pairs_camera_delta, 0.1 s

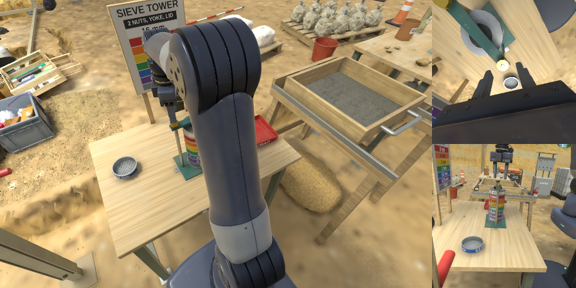R -140 -101 699, 1 66 75, 13 74 -65, 50. Base. Camera 779, 0 -65 -76

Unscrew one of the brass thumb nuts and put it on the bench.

position x=-1 y=+2 z=+3 | base forward=+0 left=+0 turn_left=+0.0
